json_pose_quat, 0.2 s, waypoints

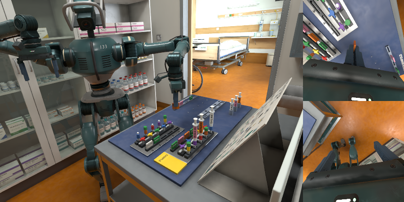R 361 -208 312, 0 0 -100, 0 -100 0, 110. L 453 363 125, -1 0 -100, -97 24 1, 4. Base. Camera 1207 87 465, -91 19 -37, 23 97 -7
{"right": {"position": [0.361, -0.208, 0.312], "rotation": [0.000, 1.000, 0.000, 0.001], "gripper": 0.110}, "left": {"position": [0.453, 0.363, 0.125], "rotation": [0.002, 0.616, -0.788, -0.002], "gripper": 0.004}, "base": [0.000, 0.000, 0.000]}

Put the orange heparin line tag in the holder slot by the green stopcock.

{"left": {"position": [0.500, 0.322, 0.118], "rotation": [0.000, 0.747, -0.664, -0.003], "gripper": 0.000}}
